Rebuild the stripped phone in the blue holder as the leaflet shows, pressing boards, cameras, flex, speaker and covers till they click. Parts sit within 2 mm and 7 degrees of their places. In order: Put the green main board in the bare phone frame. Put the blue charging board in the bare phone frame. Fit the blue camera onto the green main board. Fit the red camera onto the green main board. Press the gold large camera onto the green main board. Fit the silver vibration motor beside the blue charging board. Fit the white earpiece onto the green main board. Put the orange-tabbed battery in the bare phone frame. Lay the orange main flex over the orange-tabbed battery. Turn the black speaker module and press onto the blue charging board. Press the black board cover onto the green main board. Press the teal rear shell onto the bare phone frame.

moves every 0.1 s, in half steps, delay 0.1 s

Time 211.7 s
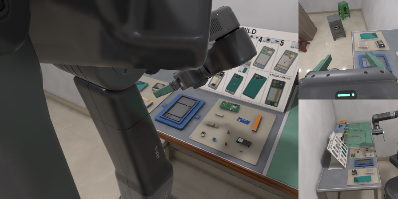C535 R506594403434561543554499584110e483524315

hold
B500504496
B500514486
B500527471
B501541458
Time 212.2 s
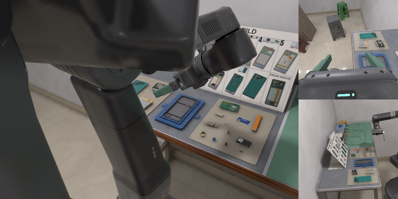C535 R506594403435561545556499583110e481524316

B501551447
B502559439
B502562435
B503563434
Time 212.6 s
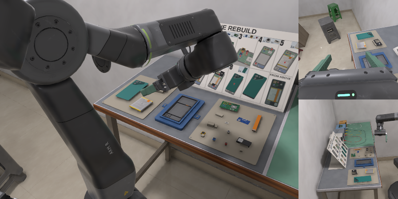C535 R498594404443561555569499572110e462524322

B502560436
B502554442
B501546452
B501535464
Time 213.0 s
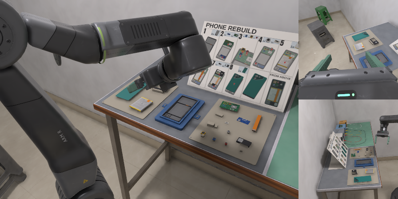C535 R490594408455562565582499557110e435524336

B500522477
hold
hold
hold
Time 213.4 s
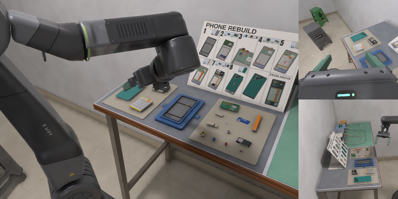C535 R489594409458561567584499554110e431524339

hold
hold
hold
hold
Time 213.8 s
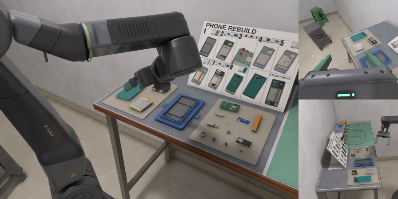C535 R489594409458561567584499554110e431524339

R522512505496502494460
R547526509489502489460
R571540514485502481460
R587546517482502475500
R595550518480502473500
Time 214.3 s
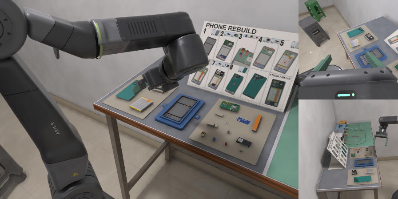C535 R497599411463569563584496553110e438523342

R595548520480502471460
R598546522482500469460
R598546522484498467477
R596544524484496467500
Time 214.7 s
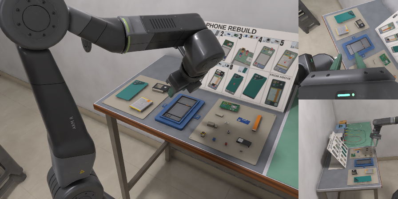C535 R518609415479583552583486554031e451524350

R594540528484494467500
R594538530484494467500
R590536535486492467500
R586532537488490467500
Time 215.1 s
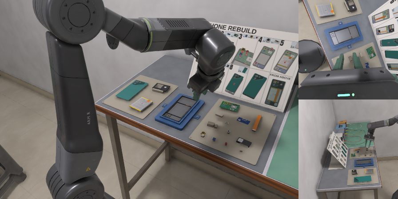C535 R541619422500591540575473561028e466527362

R583530541488488467500
R581528543488488467500
R575526548490486467500
R569522548492486468500
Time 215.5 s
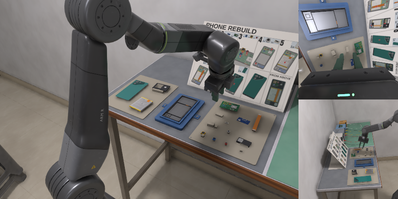C535 R559626431518593533561463570028e475532372

R559520547492486472500
R546514539493488478500
R532508530495490482500
R515504515
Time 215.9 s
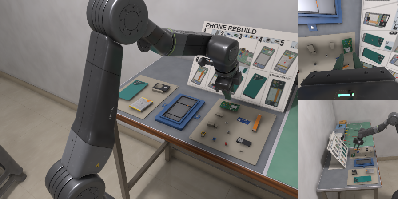C535 R569630439530591530548458577028e480536379

hold
hold
hold
R498498500
hold
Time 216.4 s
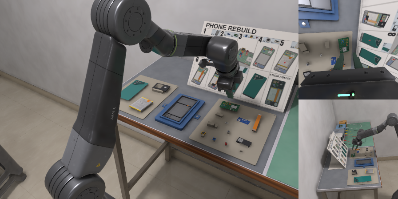C535 R572631442533589530544457579028e481537380

R498496498
hold
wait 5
R500512500492500506500
R504526502485500515500
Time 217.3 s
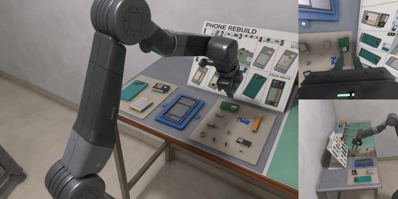C535 R572630441533589530544457579028e481537380

R510538505479500523500
R514542503476500528500
R514544503476500528500
R512542503475500526500
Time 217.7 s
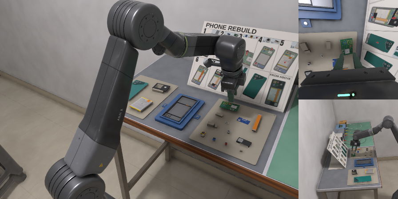C535 R574639442516598514550479584028e493547391

R508536502477500523500
R506530502483502519500
R502522500491502511500
R498514498
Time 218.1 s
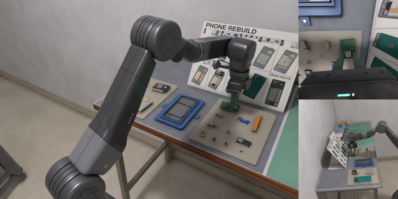C535 R576647443500600500553500585028e501557398

R498508498
R498506500
hold
hold
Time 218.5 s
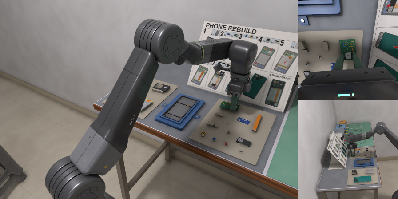C535 R576648443500600499553500585028e502558398

R498502500500500500482
hold
hold
hold
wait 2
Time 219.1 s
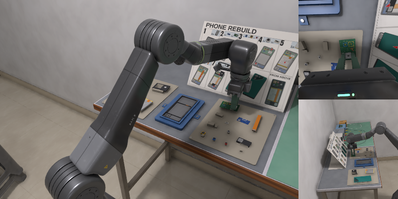C535 R576648443500600499553500585018e502558398

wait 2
R498494500
R496486500502500498500
R492476500508500492500
R486472501515502485500
R478470503521504479500
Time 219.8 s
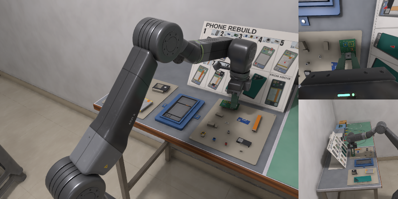C535 R576646443504600503553495585018e498553395

R470470504526504474500
R458472507528502474500
R447476511529502476500
R427480516525504480500
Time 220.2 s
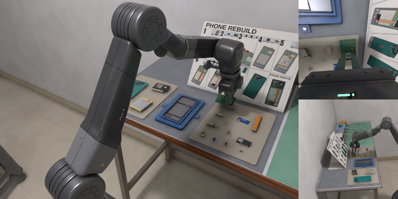C535 R569640444521595522551470580018e485540386

R409486520519502489500
R401496522506500506500
R405506522491500521500
R421512517480500527500
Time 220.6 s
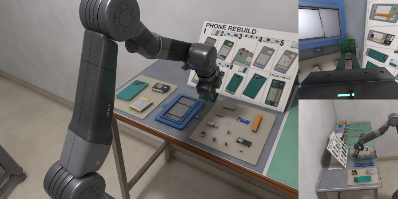C535 R550638449525592530552461576018e473535383

R437514512474500530500
R452514509474500530500
R462512508474500528500
R470512506477500521500
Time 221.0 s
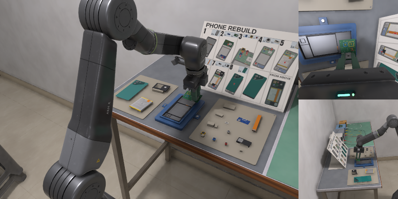C535 R537641452505599513557487581018e475539390

R478512503485500515500
R488506501492500508500
hold
R500498498
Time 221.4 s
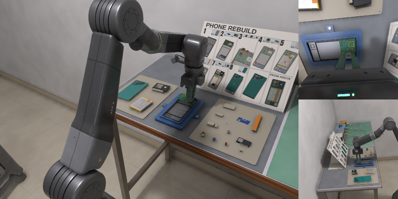C535 R533643453495600502558501582018e477541394

hold
hold
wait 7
R500506498500502498500
R500512498
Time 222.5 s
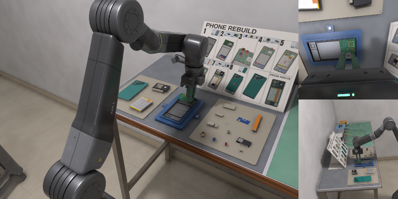C535 R534643453495600503558500581018e477541394

R498512498
R498508498
R500504496
R504500496
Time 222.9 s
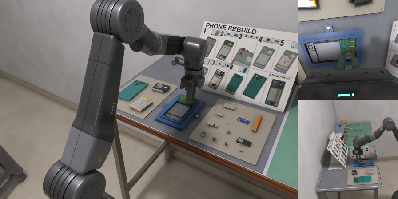C535 R534646452496600503559500581018e477542395

R502500496498500494500
R500500498495500490500
R500500500496500492500
R502500502498500498500
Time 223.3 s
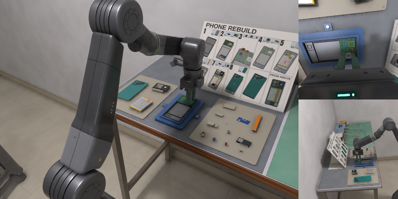C535 R534646452501600500559499581018e476542395

hold
hold
hold
R500502498
R500508498
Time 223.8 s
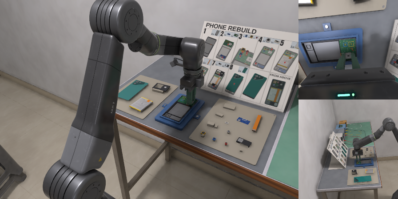C535 R534647452500600500559500581018e477542396

R500514498
R500516498
R500522498
R500528498
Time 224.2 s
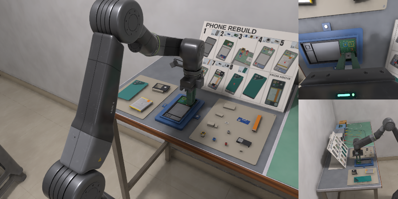C535 R534647452501600501558499581018e477542396

R500530498
R500528498
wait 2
R500514498
R500502498498500502510
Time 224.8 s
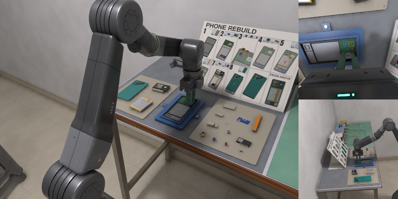C535 R534648453501600501558499581018e477542396

R500500498498500502505
hold
R500500498
hold
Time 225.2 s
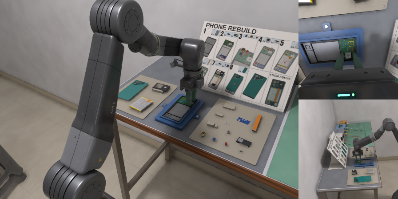C535 R534647452500600500558500581028e477542396

hold
hold
hold
R500488498
R500478498500500498500
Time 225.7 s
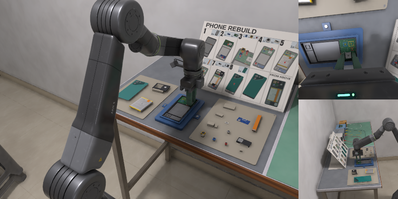C535 R535647452500600500558500581023e477542396

R502476498506492494500
R504482494513484489494
R509482489519480487500
R513482487519478483500
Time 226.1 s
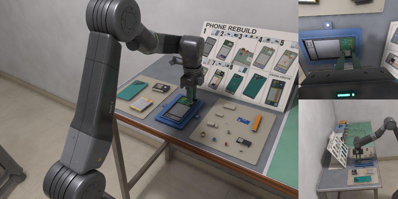C535 R535643452504600504554494584023e475540393

R517484487519476481500
R519486485517474481500
R523486481515474479500
R525486480511472477500
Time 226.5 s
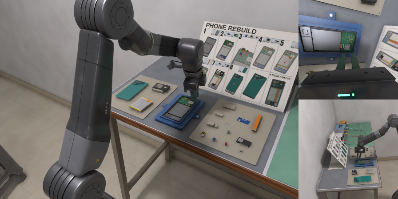C535 R539640449516596521533474591017e471534383

R527488478507472480500
R529490476503470480500
R532492474499470480500
R534494474497470480500
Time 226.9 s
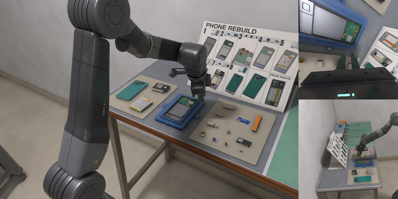C535 R545638445524593529512467594017e470532379

R534496474493470482500
R534496472491470485500
R534498472487468485500
R534500472485468487500
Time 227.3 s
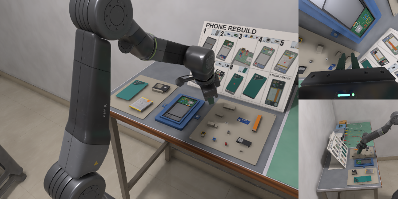C535 R552637440529590532486471595017e472532377

R534502472485470487500
R536502472485470489500
R536504472485468489500
R534504472485468489500
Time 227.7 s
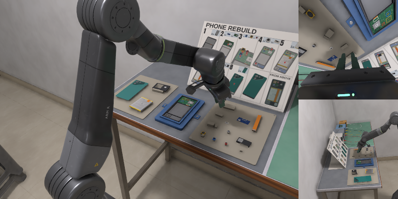C535 R561638433530591528459486590017e477534377

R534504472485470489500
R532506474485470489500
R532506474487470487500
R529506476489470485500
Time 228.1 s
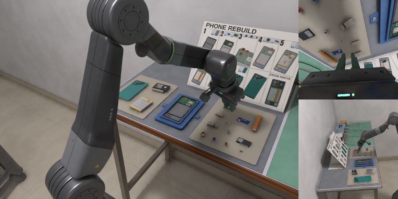C535 R569639428531591526438499579017e482535376

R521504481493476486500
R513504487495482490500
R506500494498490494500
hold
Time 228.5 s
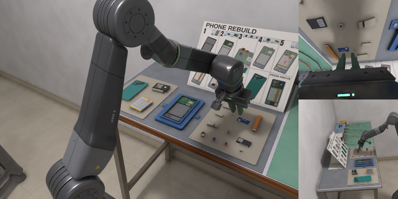C535 R574640424535590527426508567017e483536376

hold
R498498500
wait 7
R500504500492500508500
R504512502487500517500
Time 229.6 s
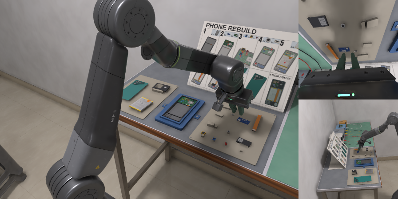C535 R574640424535590527426509567017e483536376

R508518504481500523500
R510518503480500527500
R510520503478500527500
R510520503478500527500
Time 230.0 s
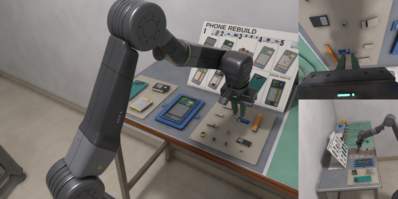C535 R576644425518598513425504566017e493544383

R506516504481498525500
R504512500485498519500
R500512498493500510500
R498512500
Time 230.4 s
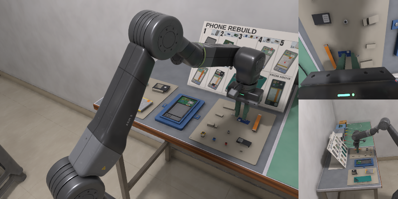C535 R578648426501600500424501565017e501551389

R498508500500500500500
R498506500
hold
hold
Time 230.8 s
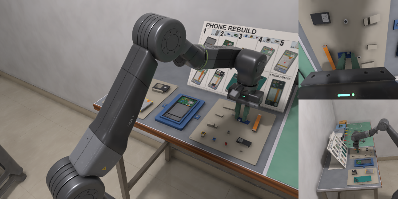C535 R578650426501600500424500565017e502552389

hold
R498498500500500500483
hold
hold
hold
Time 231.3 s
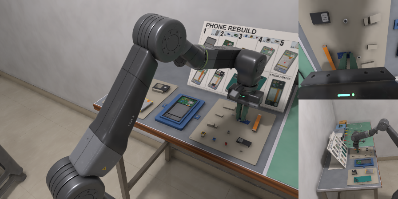C535 R578650426500600500424500565008e502552389

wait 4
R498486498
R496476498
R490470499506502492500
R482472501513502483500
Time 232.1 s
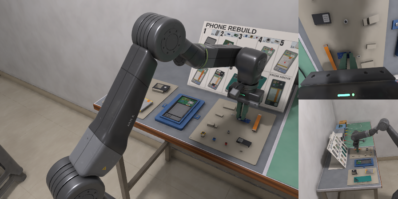C535 R577647426501600500424500565008e499549388

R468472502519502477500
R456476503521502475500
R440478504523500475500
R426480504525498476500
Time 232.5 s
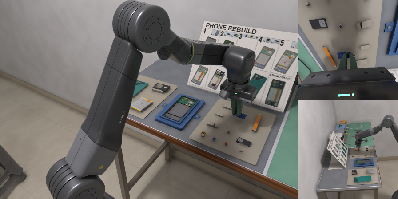C535 R570642426518597514426504567008e485538380

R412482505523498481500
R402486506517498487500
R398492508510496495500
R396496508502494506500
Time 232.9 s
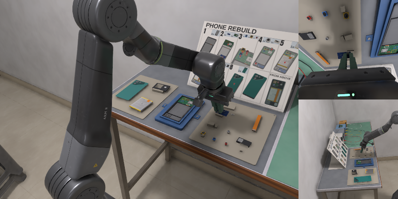C535 R551639427530591528425504566008e469530371

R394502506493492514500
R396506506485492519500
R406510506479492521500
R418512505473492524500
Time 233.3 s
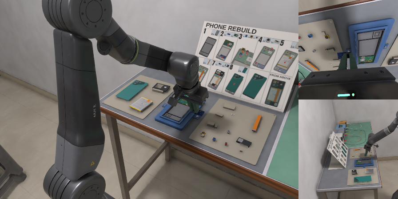C535 R532640429521594525422501563008e462528369

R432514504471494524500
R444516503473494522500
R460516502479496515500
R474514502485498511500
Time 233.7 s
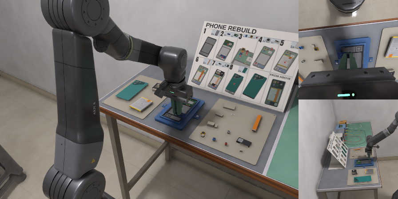C535 R517643430505600507419500559008e461529374

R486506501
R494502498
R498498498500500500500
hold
